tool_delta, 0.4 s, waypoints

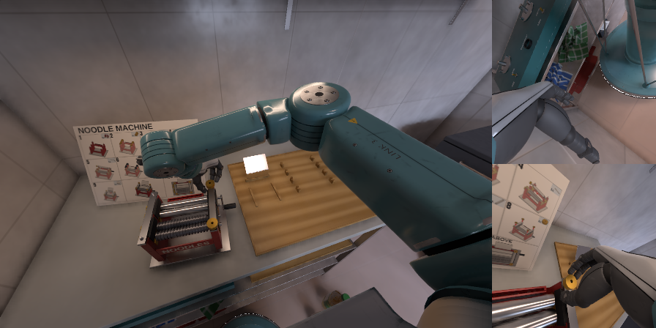R -113 389 323, 0 100 -1, 49 1 87, 35, tips 14 22 125, 24 72 126, 6 72 125. L -307 749 -227, -14 89 -44, 6 -43 -90, 96, tips 15 12 123, 21 -106 124, 4 -106 125. Base. Head -17 43. Camera 1359, 0 69 73, 100 0 0

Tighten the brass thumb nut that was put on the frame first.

R499501500500499421495t500504500i500495500m500497500 L500500500502500501500t500500500 B500500500
